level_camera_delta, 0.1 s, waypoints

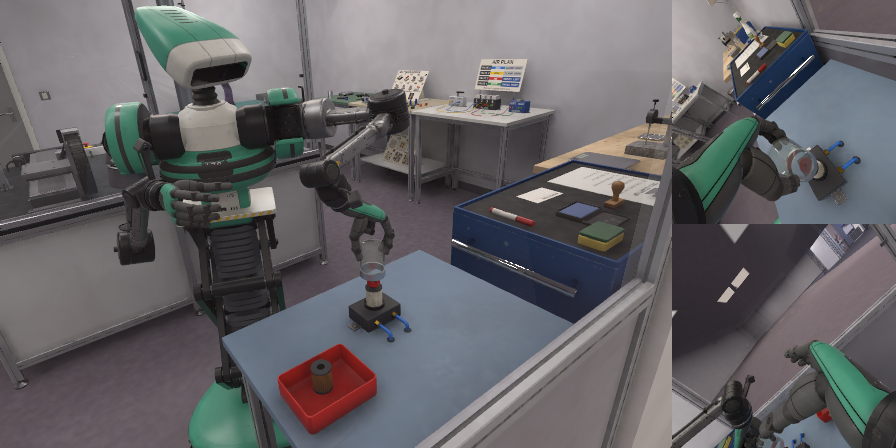R -244 258 751, 100 4 4, 4 -9 -100, 96, tips 15 -12 123, 21 106 124, 4 106 125, -13 107 122, -28 104 102. L 47 435 803, -1 100 0, -88 -1 -47, 48, tips 15 -16 124, 24 -80 125, 6 -78 125, -10 -43 56, -22 -42 51. Base. Camera 611, -3 41 91, 100 7 0

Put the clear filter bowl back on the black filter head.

R500501500500500500500t500500500 L500504500500501500486t502471493i499516497m500514496r500501500l501501501 B500500500
